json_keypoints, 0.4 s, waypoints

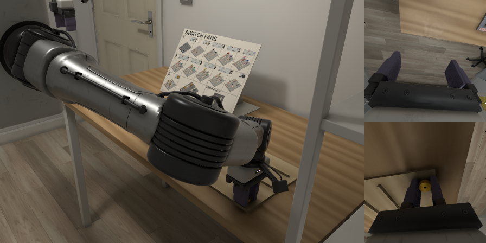R 378 -487 23, 0 0 -100, -100 -3 0, 24. L 332 443 304, 0 0 -100, 0 -100 0, 94. Base. Camera -146 -890 538, 56 70 -44, 78 -63 0
{"right": {"points": [378.0, -487.4, 142.7, 399.7, -486.5, 22.7, 355.9, -488.0, 22.8]}, "left": {"points": [331.5, 442.9, 424.2, 331.6, 385.9, 304.2, 331.5, 499.9, 304.2]}, "base": [0.0, 0.0, 0.000]}

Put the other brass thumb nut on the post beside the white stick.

{"right": {"points": [378.0, -487.3, 148.7, 387.8, -486.8, 28.7, 367.9, -487.5, 28.7]}, "base": [0.0, 0.2, 0.000]}
